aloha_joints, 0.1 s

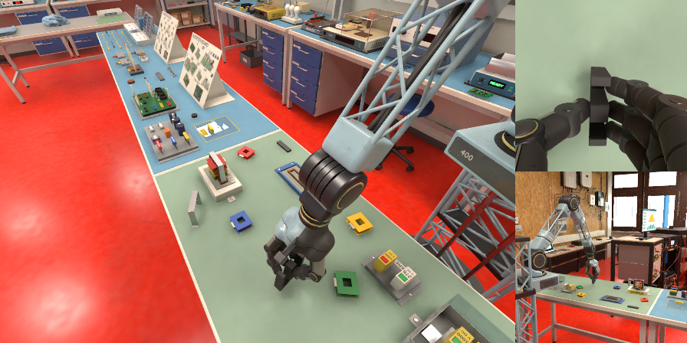R joints -2 36 5 114 -14 20 77, 702 62 87, 19 -1 -98, 52 -85 11, 14, tips 0 -23 175, 30 13 178, 0 14 178, -30 14 178. Torso joints 566. Base. Camera 826 326 653, -15 -72 -68, -97 23 -3
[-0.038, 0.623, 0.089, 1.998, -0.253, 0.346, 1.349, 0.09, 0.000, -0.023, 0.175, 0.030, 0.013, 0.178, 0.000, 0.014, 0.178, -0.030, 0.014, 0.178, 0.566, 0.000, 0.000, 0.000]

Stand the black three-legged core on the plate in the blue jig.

[0.063, 0.547, 0.096, 2.146, -0.362, 0.160, 1.168, 0.00, 0.000, 0.000, 0.165, 0.030, 0.002, 0.173, 0.000, 0.002, 0.173, -0.030, 0.002, 0.173, 0.566, 0.000, 0.000, 0.000]
